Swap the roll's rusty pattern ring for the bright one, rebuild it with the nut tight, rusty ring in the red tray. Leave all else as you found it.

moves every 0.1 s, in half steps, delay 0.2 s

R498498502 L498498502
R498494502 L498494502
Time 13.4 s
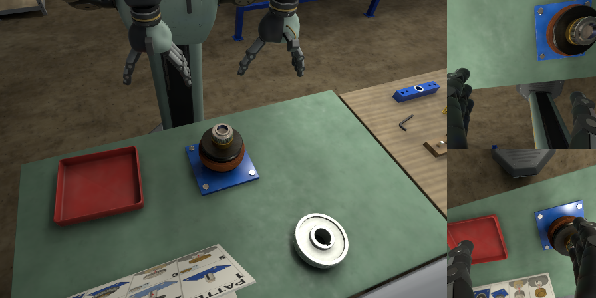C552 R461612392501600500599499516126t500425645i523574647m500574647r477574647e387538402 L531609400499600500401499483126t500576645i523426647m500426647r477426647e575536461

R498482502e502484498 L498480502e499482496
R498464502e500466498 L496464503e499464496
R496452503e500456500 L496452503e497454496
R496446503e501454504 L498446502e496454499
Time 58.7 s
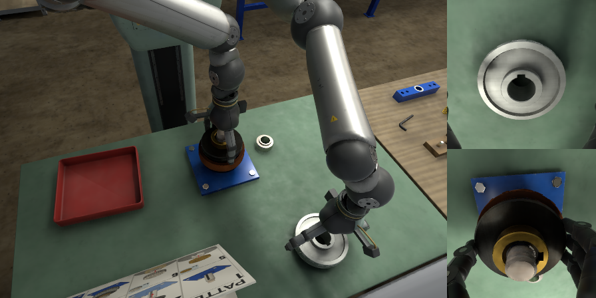C552 R502650373500600500464500593109t500435645i523557647m500562646r477556647e442537357 L565664313499600500407499463126t500598629i523405633m500405633r477402632e545572386

R498462500 Lt500488509i500512508m500512508r500510507
R500458500 Lt500487508i500512507m500512507r500510507
R500446498 Lt500487507i500511505m500512505r500510507
R500446498 Lt500486504i500511503m500512503r500512505
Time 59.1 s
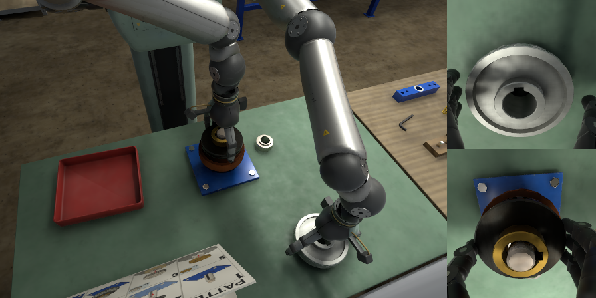C552 R502647373500600500464500593109t500435645i523557647m500562646r477556647e440535357 L565670312500600500407500463126t500587638i523418642m500418642r477415640e543577385

R498454498e487478509 Lt500489502i500511501m500499500r500513503
R498462502e492482510 Lt500494500i500511500r500513501
R499466504e493484507 Lt500510496i500499500
R499468504e495488507 Lt500499501i500505502m500511503r500504502
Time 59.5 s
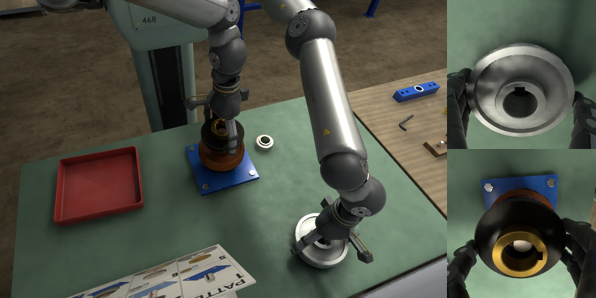C552 R503639372500600500464500593109t500435645i523557647m500562646r477556647e438530359 L565670312500600500407500463126t500573645i523431647m500426645r477428647e543577385

R496472503e495490505 Lt500485506i500511504m500519505r500508504
R496476501e497492505 Lt500472508i500518504m500523505r500515506
R498480500e499492504 Lr500515504
R498484500e499496504 Lt500469507i500521502m500524503r500520502
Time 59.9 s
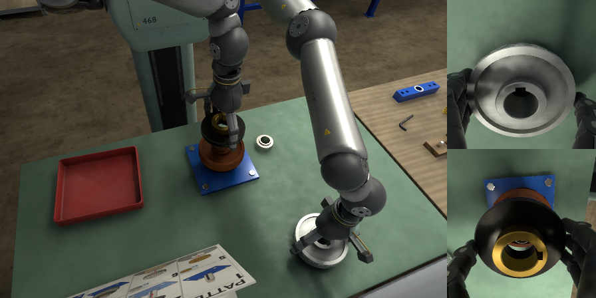C552 R503634373500600500464500593109t500435645i523557647m500562646r477556647e436528360 L566670312500600500407500463126t500575644i523433647m500428647r477431647e543577385

Re500498502
hold
Li500519502m500522503r500518503
R494488501 L491496504502500498500
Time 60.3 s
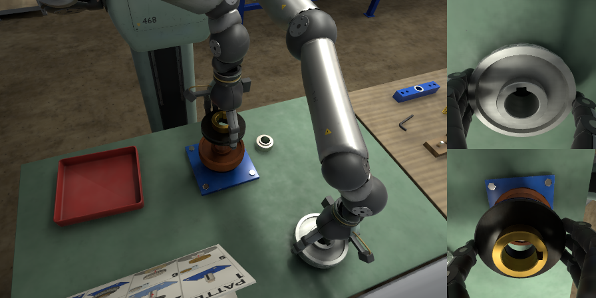C552 R503633372500600500464500593109t500435645i523557647m500562646r477556647e436527360 L566670312499600500407499463126t500574645i523435647m500430646r477433647e544577385

R494480499500498498500 L489494504502492498500
R493474495500494500500 L485492507502482498500
R489474488500486500500 L482490510502468498500
R484478479500478500500e485486505 L478490513500454498500e491510498
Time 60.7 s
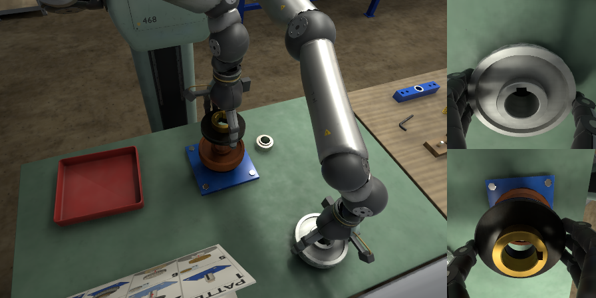C552 R503632372500600500463500593109t500435645i523557647m500562646r477556647e435526360 L565670312499600500408499461126t500574645i523435647m500430646r477433647e543577385

R478482470500470500500e482488502 L474490513499442496500
R477486464500462498500e480490500 L471490516502434498500
R471492455500454498500e477492498 L469490516502430498500
R465500446500446500500e479494498 L469490518502428498500e516494507
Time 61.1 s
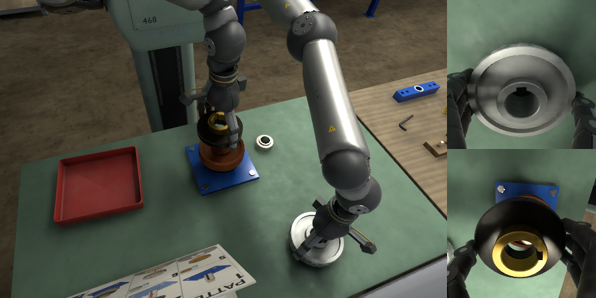C552 R500629367500600500449500586109t500435645i523557647m500562646r477556647e431524361 L563670314499600500426499433126t500574645i523435647m500430646r477433647e544578386

R463506438500438500500e479496496 L471490520502426498500e520492508
R463512436500434498500e483498495 L471490520502428498500e511494506
R461518434500434498500e486506491 L471490518502428500500e507494503
R461524434500434498500e483526475 L471490518502428500500e502496502
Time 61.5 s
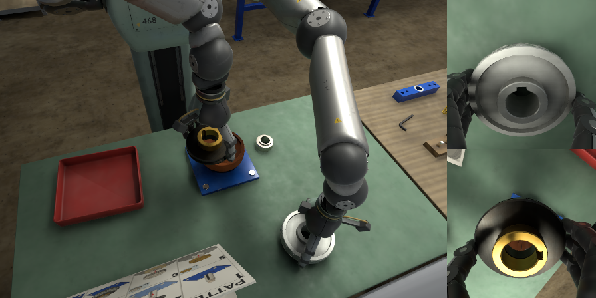C552 R494631355500600500419499558109t500435645i523557647m500562646r477556647e426522360 L558670316500600500471499404126t500574645i523435647m500430646r477433647e550577388

R461532438500436498500e478550460 L471488518502428500500e498498498
R464538442500442498500e477562456 L471490518504428499500t500469507m500523504r500516503e495496497
R468546449500448498500e481570457 L473490518502430502500e493494495
R471552455500452500500e486574460 L473490520502430502500e491494496
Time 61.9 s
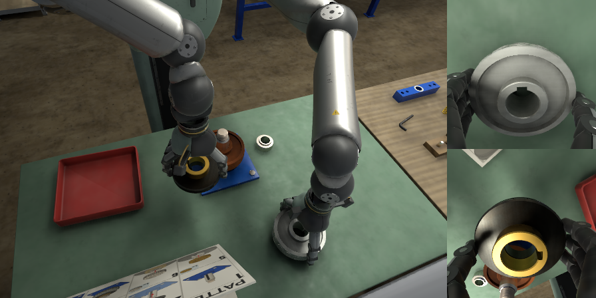C552 R486639340500600501401500512109t500435645i523557647m500562646r477556647e420528354 L552670318500600499527499404126t500575645i523435647m500431646r477434647e555575390

R477556466500460500500e496568468 L473490520504428501500e489498494
R485558476498470498500e499564476 L475490517502428502500e489498494
R489554486498480498500e506556480 L475490517502428502500e493500497
R493548493500486498500e507552484 L475490517502428502500e491500496
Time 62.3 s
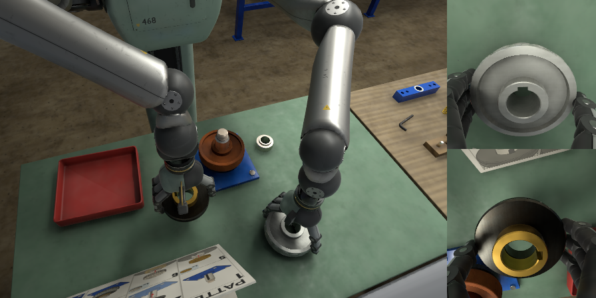C552 R479653329499600501403500476109t500435645i523557647m500562646r477556647e416543346 L547670320500600499573499432126t500576644i523436647m500432646r477435647e557573391

R495538497e506550487 L475490517502428502500e491500496
R498530500498498498500e509540492 L475490517502432502500e491498494
R498520502e509526496 L478490514500440502500e495498497
R499512504e512518498 L482490512500448502500e493502497
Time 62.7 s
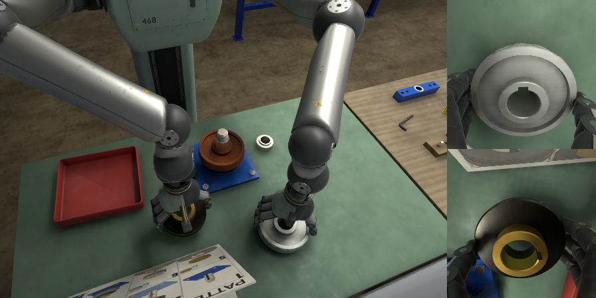C552 R478667325500600501406500465109t500435645i523557647m500561646r477556647e416555342 L542670322501600499598499480126t500576644i523437647m500432646r477435647e557573392

R499508504e512514500 L486490511500460502500e493500493
R499506504e512512500 L487492509500472502500e491494496
R497498505e508508500 L491492508500486502500t500469508i500516502m500521504r500514502
Re506504501
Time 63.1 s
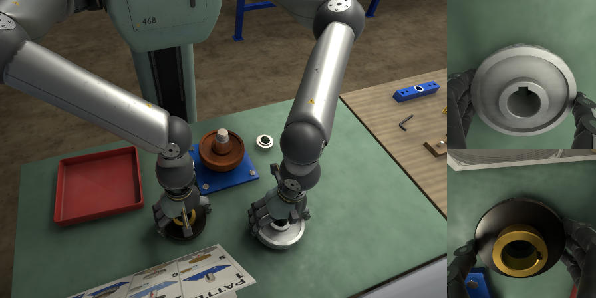C552 R478673325500600500407500465109t500435645i523557647m500562646r477556647e417559341 L539670324501600500598499520126t500576644i523437647m500432646r477435647e557572392

hold
L496492503498500502500t500467508r500513502
hold
R499502504t500524503i500485501m500484502r500486501 Lt500476507i500512502m500515503r500510502
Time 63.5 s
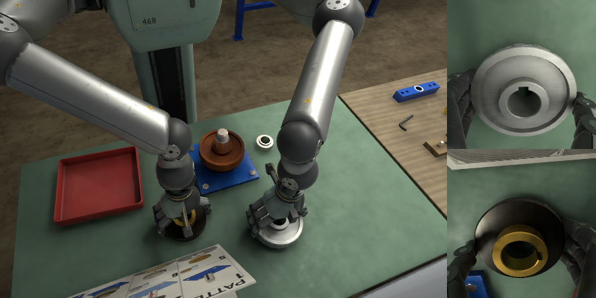C552 R478674325500600500406500465109t500434645i523557647m500561646r477556647e417560341 L538670325501600500597499526126t500577644i523437647m500432646r477435647e557571391

R498500502t500508502i500495501m500495501r500495501 L496490503t500492503i500504501m500505501r500503501
R498498502t500499500i500501500m500501500r500501500 L496488503t500501500i500499500m500499500r500499500
R498496502 L498486502
R498492502i500501500m500501500r500501500 L498486502i500499500m500499500r500499500
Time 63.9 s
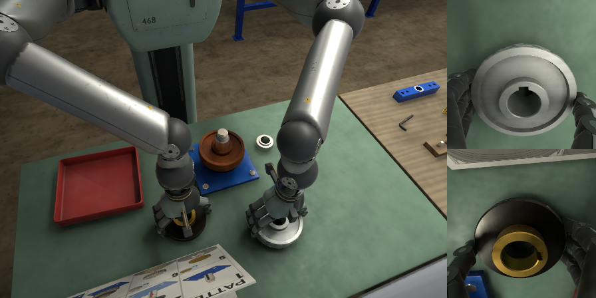C552 R478674325500600500406500465111t500433645i523557647m500562646r477557647e417560341 L538669325501600500597499526126t500577644i523437647m500432646r477434647e557571392

R498482502t500500501r500501500 L500480502t500501500i500498500m500499500r500499500
R498474502t500498500i500503500m500503500r500503500 L501470504t500503498i500496500m500497500r500497500
R498468502t500495500i500508500m500506500r500508500 L504462509500504500500t500506496i500492500m500492498r500491498e501468504
R497466505t500493499i500512500m500508500r500510500 L505460517500508500500t500508495i500485496m500489496r500487496e508462509
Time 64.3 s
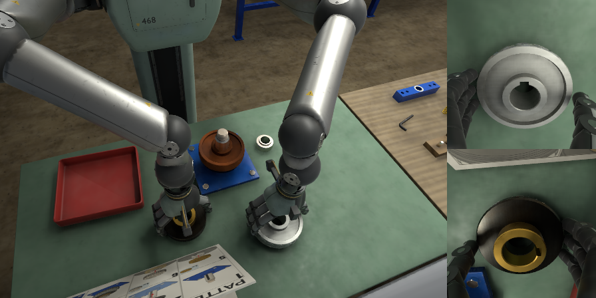C552 R478671325500600500406500465114t500432645i523559646m500564646r477558647e417559341 L538666325500600500597500526126t500579643i523435647m500430646r477433647e558570392

R496466513502508502500t500492499i500508501m500510500r500510501 L509464533498516500500t500506496i500487495m500490496r500488495e527466521
R496470521504516501500t500491497i500512498m500510498r500512498 L512468551496528499500t500503498
R494476534504526501500t500491496i500511496m500510496r500513496 L512468569492540500500t500499500
R495478546507538503500t500493496i500510495r500511495 L508468584492552500500t500498501i500498499
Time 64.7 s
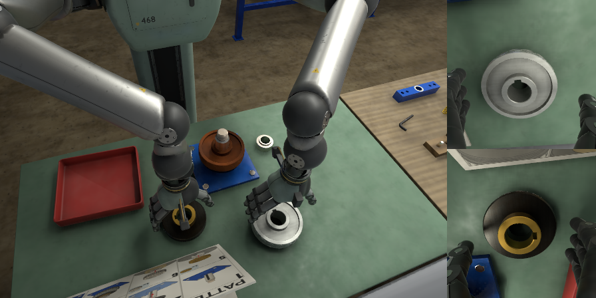C552 R477665327500600501405500468126t500424644i523571647m500574646r477570647e415555342 L539658329500600498599500516126t500585639i523421644m500420643r477421643e562562396

R499480559509550502500 L498470594490562502500
R503484565510560500500r500503498e485508497 L486474596491570504500e562476577
R508490570512566500500 L472478593491574506500e553488571
R515492575512570498500 L459484590489576506500e545502564
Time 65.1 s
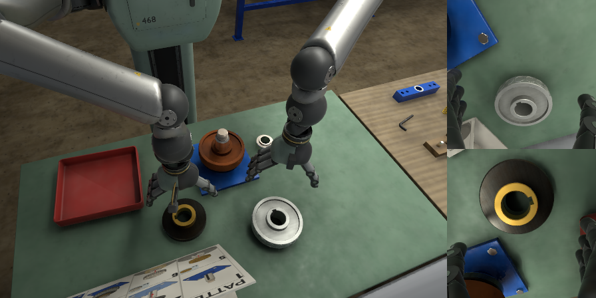C552 R477660338500600507400500500126t500417641i523581642m500582642r477582642e411554341 L540651348498600491597500475126t500584640i523418642m500418642r477418642e577555411

R523494573511572496500 L445490580491574508500
R528496570513572493500 L433496572494572509500
R530498561511566494500 L428508557494566509500
R533498553509558494500 L428518547496558509500
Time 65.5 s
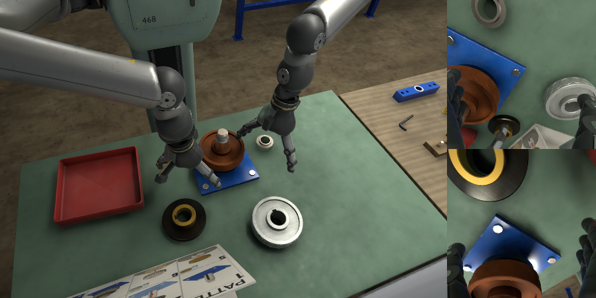C552 R482659354509599513414500552126t500416640i523582642m500582642r477582642e407559340 L530649366487598488567500426126t500584640i523418642m500418642r477418642e587554425

R533498542507548493500 L435526533498544509500
R529500535505540493500 L447534521499532506500e486514470
R523500526503530495500 L465536511499520504500
R516498519502520498500 L483532505500510502500
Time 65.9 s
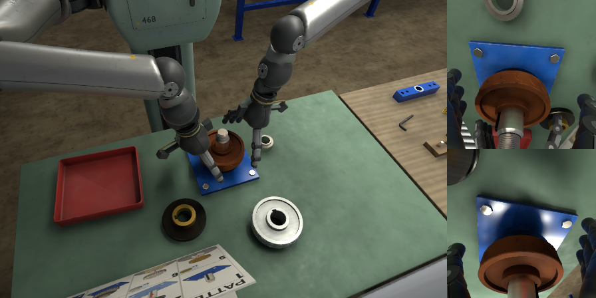C552 R489659365519597514443500582126t500416640i523582642m500582642r477582642e407565339 L515654375476597492533500406126t500584640i523418642m500418642r477418642e588557424

R508498511500512498500 L495520503
hold
hold
R498498500
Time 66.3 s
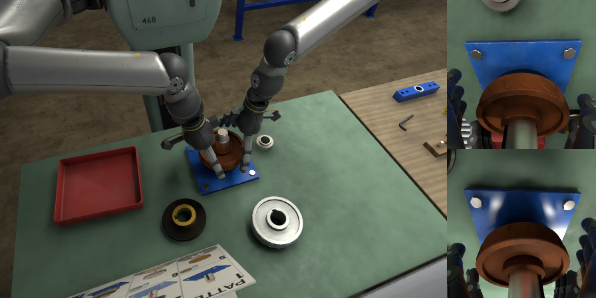C552 R493659368523597512455500589126t500416640i523582642m500582642r477582642e409568339 L512660376475597494526501403126t500584640i523418642m500418642r477418642e586560420

hold
L498498502
R500498502t500505503i500498501m500495503r500497502 L500498498t500497502i500504502m500504502r500503502
R502500502t500508505i500495504m500491505r500493504 L500498492498500498500t500493504i500507504m500508504r500506504
R504500499t500511505i500492505m500488504r500490504 L500498492t500490504i500510504m500511504r500510504
Rt500512503i500490504m500488502r500489503 Lt500489503i500511503m500512503r500511503
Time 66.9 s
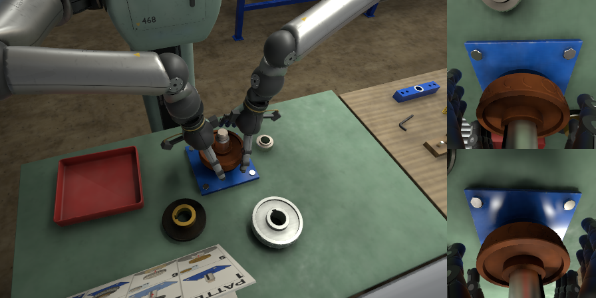C552 R493659368523597512455500589126t500416640i523582642m500582642r477581642e409568339 L512660376475597494526501404126t500583640i523418642m500418642r477419642e586560420

Ri500488503m500489501r500489502 Lt500491502i500510502m500509502r500512502
Ri500489501m500490500r500491501 Lt500496501i500510501m500509501r500510501
Rt500499500i500489500m500489500r500500501 Li500510500m500509500r500500501
Rt500499500i500490500m500489500 L500498498t500498500i500511500m500511500
